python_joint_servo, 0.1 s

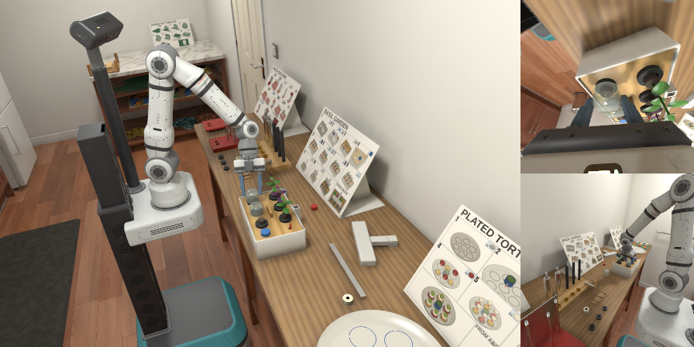R joints 20 8 135 -45 46 123, 347 -224 126, -16 -48 -86, 95 -32 0, 50. Torso joints 511. Base. Camera 87 -1404 920, 21 83 -51, 95 -30 -10
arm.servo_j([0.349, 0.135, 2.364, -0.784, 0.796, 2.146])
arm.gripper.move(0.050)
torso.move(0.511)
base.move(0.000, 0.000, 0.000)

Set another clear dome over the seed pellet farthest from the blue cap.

arm.servo_j([0.350, 0.150, 2.371, -0.799, 0.778, 2.168])
arm.gripper.move(0.045)
